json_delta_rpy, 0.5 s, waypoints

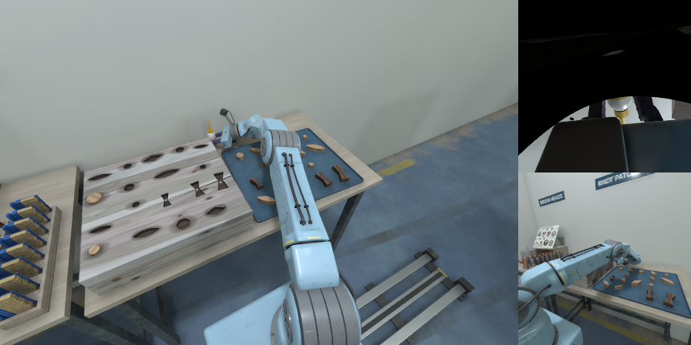R 824 -43 40, 48 83 -30, -87 50 0, 31. Base. Camera 12 148 629, 63 -32 -71, -45 -89 0

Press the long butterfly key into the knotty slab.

{"arm": {"position": {"x": -0.1, "y": 0.3, "z": -1.3}, "rotation": {"roll": -0.1, "pitch": 0.6, "yaw": 0.8}, "grip": 0.72}}
